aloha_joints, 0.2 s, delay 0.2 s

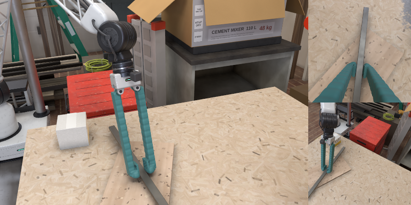R joints -43 27 99 -15 41 45, 768 567 770, 30 4 -95, 15 -99 0, 24. Torso joints 190. Camera 1480 416 1384, -85 24 -47, 29 96 -3
[-0.752, 0.463, 1.729, -0.261, 0.715, 0.778, 0.12, 0.190]

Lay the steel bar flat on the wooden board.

[-0.751, 0.465, 1.728, -0.256, 0.717, 0.774, 0.00, 0.190]
